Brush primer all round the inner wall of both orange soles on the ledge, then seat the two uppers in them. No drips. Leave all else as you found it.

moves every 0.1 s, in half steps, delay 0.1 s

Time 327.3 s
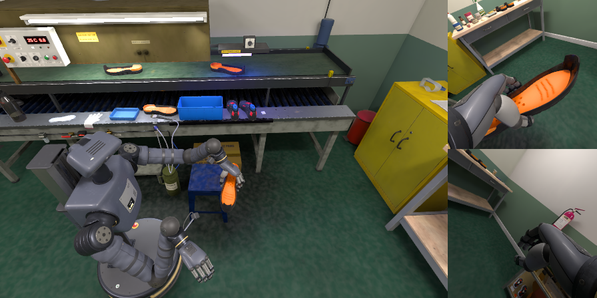C543 R480726323536587465562450439019t515529625i521564625m504564625r487564622l472567610e421769332 L504716414491595469403499526062t515492624i521414625m504416626r488417622l472394601e447727478

B502500500
B511500499
B524500498
B537500498
B547500499
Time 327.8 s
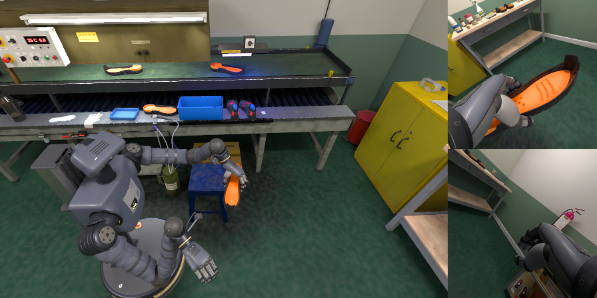C543 R488726321536586465561450439019t515529625i521564625m504564625r487564622l472567610e430769332 L513716412491595469404500527062t515492624i521414625m504416626r488417622l472394601e457727477

B555500497
B560500496
B562500495
B560500495
B556500495
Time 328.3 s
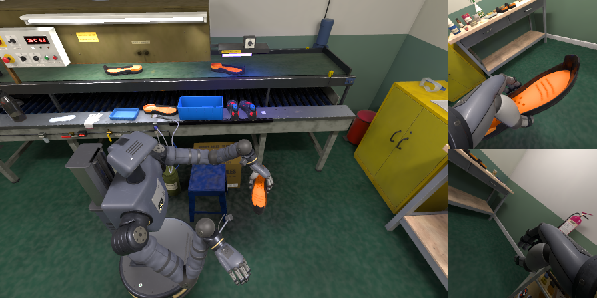C543 R516726320535587464560450438019t515529625i521564625m504564625r487564622l472567610e454769331 L543716410490595469404499528062t515492624i521414625m504416626r488417622l472394601e484727476

B550500495
B541500496
B529500497
B516500498
B506500499
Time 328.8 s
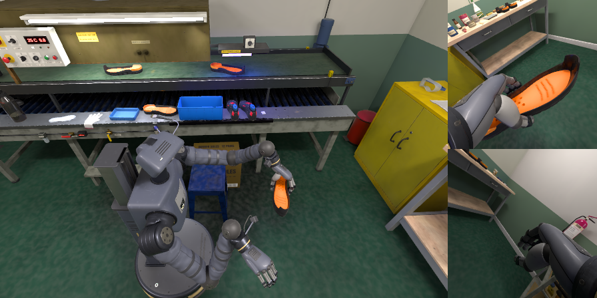C543 R538727318534587463560450437019t515529625i521564625m504564625r487564622l472567610e478769330 L566717408489595469404499529062t515492624i521414625m504416626r488417622l472394601e510727475

B506500499
B513500499
B523500500
B531500501
B537500502
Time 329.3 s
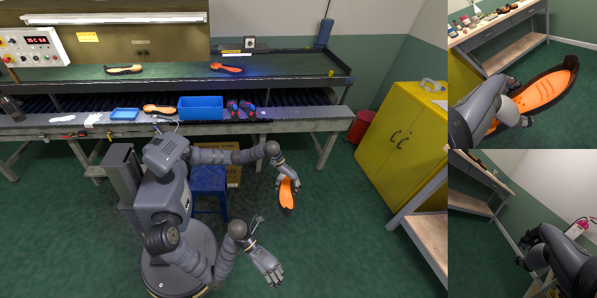C543 R545726317534586463559450437019t515529625i521564625m504564625r487564622l472567610e485769330 L573716408490595469404499530062t515492624i521414625m504416626r488417622l472394601e517727474

B544500502
B550500502
B555500502
B560500502
B564500502
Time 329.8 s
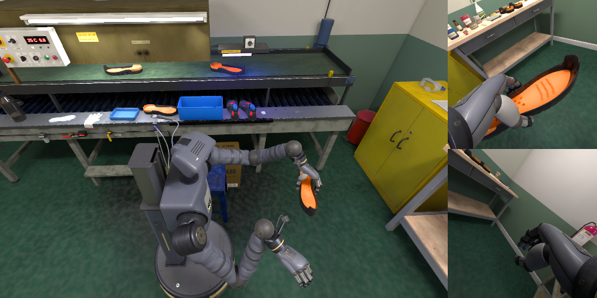C543 R576726318535586464560450437019t515529625i521564625m504564625r487564622l472567610e518769330 L603716408490595469404499529062t515492624i521414625m504416626r488417622l472394601e548727474

B567500502
B569500501
B570500501
B570500502
B569501502
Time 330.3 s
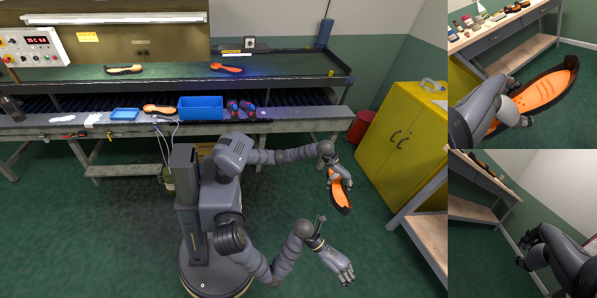C543 R614726318535587464560450438019t515529625i521564625m504564625r487564622l472567610e556769329 L641716408490595469404499529062t515492624i521414625m504416626r488417622l472394601e586727474

B568501502
B566500500
B562500499
B558500500
B553500501
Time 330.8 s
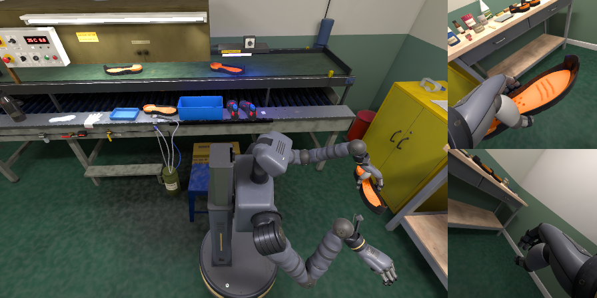C543 R647726318535587464560450438019t515529625i521564625m504564625r487564622l472567610e585769330 L673717409490595469404499528062t515492624i521414625m504416626r488417622l472394601e615727475

B547500501
B541500501
B534500501
B527500501
B519500501
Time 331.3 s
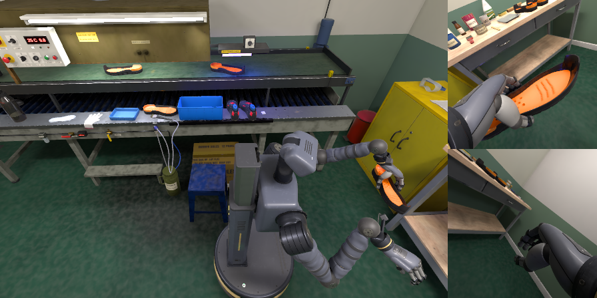C543 R672726319535587464561450438019t515529625i521564625m504564625r487564622l472567610e613769330 L698717410490595469404499528062t515492624i521414625m504416626r488417622l472394601e642727475

B511500500
hold
hold
hold
hold
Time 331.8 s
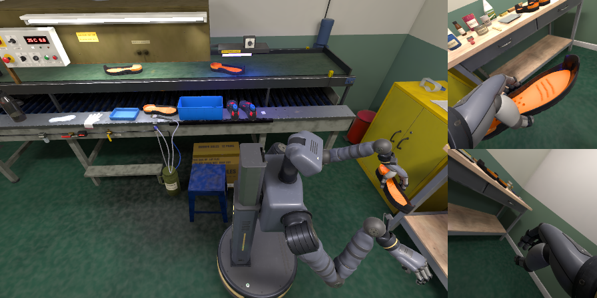C543 R674726319535587464561450438019t515529625i521564625m504564625r487564622l472567610e616769330 L700716410490595469404499528062t515492624i521414625m504416626r488417622l472394601e644727475

hold
hold
L497496527500494500500
L495496558500488500500
L494496585500482500500
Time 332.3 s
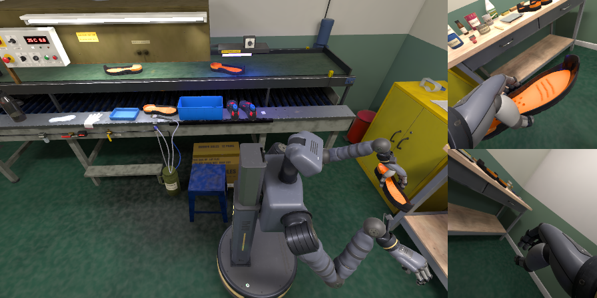C543 R674726319535587464561450438019t515529625i521564625m504564625r487564622l472567610e616769330 L700716413491595469403499525062t515492624i521414625m504416626r488417622l472394601e644728476

L494496599500480500500
L494496606500478500500
L494494606500478500500
L492496605502478501500e461494571
L490496604502478501500e457482578
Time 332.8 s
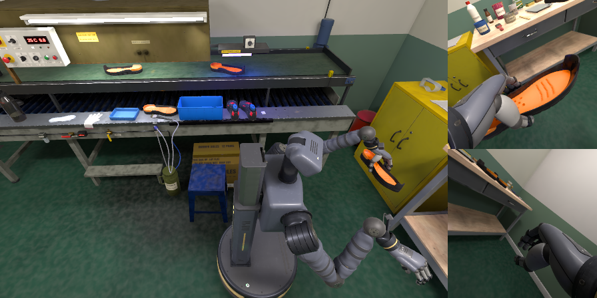C543 R674726319535587464561450438019t515529625i521564625m504564625r487564622l472567610e616769330 L698716444499595468400500503062t515492624i521414625m504416626r488417622l472394601e634729496

L485496605500476500500
L484496604500476500500
L482496604502476501500
L480496603502476501500
L476496602500476500500
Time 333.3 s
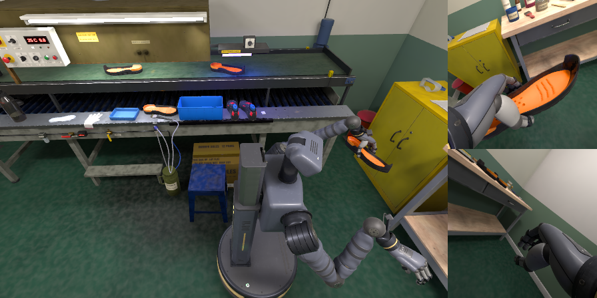C543 R674726319535587464561450438019t515529625i521564625m504564625r487564622l472567610e616769330 L694715473506595469402500480062t515492624i521414625m504416626r488417622l472394601e621728513

L473496603500476500500
L472496602502476501500
L468498599501474503500
L465498598500474500500
L462496599500474500500
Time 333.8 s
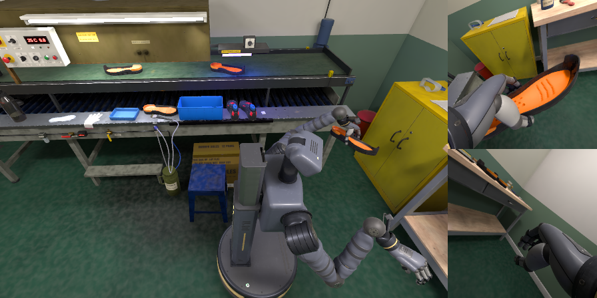C543 R674726319535587464561450438019t515529625i521564625m504564625r487564622l472567610e616769330 L688715498512595470409499459062t515492624i521414625m504416626r488417622l472394601e609727522

L460496598502474501500
L457498595502474501500
L454498592502474501500
L451498593500472500500
L450498593500472500500
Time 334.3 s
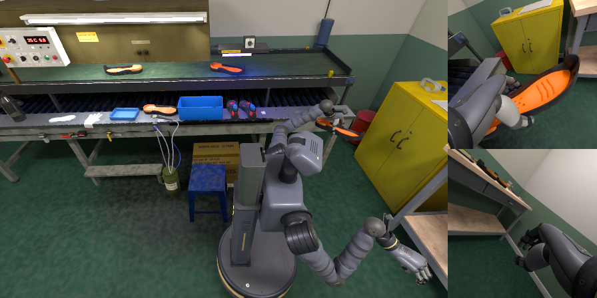C543 R674726319535587464561450438019t515529625i521564625m504564625r487564622l472567610e616769330 L676715525520595475422500438062t515492624i521414625m504416626r488417622l472394601e591724531

L446500590502474501500
L443500588502474501500
L441500586501472503500
L439500585501472503500
L438500584500474500500
